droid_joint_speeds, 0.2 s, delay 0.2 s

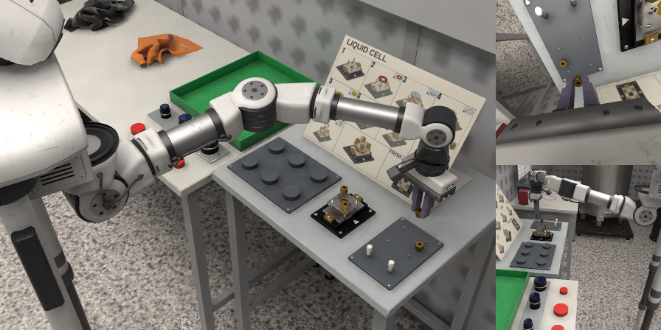R joints -10 100 101 55 75 87 -53, 881 -198 97, 0 0 -100, -17 99 0, 16. Torso joints 592. Base. Camera 188 -878 1006, 30 70 -64, 91 -42 -4

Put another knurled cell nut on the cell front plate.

[-0.54, 0.10, -0.08, 0.76, 0.00, -0.09, -1.65, 1.00, 0.000, 0.000, 0.000, 0.00]
